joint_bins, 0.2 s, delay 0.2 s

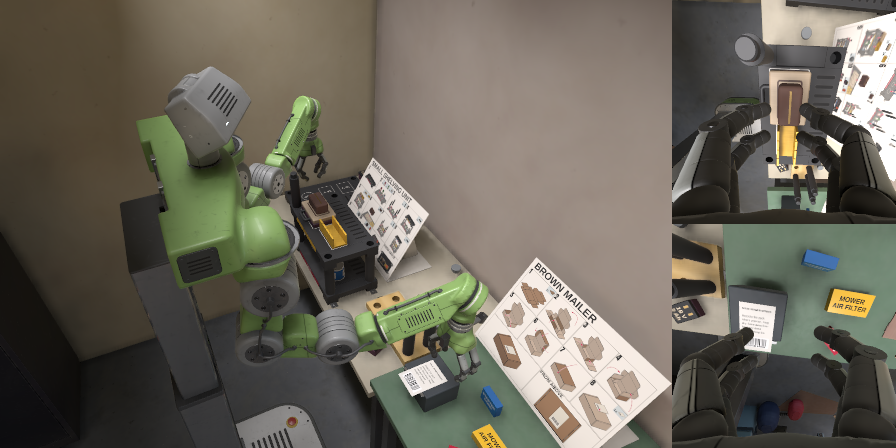R joints 15 -14 77 49 60 -147 126, 489 -306 1004, -1 0 -100, 16 -99 -1, 67, tips 19 -41 146, 18 41 146, -18 41 146, -18 -41 146. L joints 41 7 88 22 111 158 -111, 438 514 1122, 0 1 -100, 100 -1 0, 30, tips 19 24 146, 18 -22 145, -18 -24 145, -18 23 146. Torso joints 797. Base. Camera -44 -844 2022, 30 72 -62, 91 -41 -3

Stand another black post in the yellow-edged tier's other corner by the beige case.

128 128 128 128 128 128 128 136 128 128 128 128 128 128 128 128 128 128 128 128 107 116 123 146 128 128 148 73 128 128 128 128 128 128 128 128 128 128 128 128 128 128 128 128
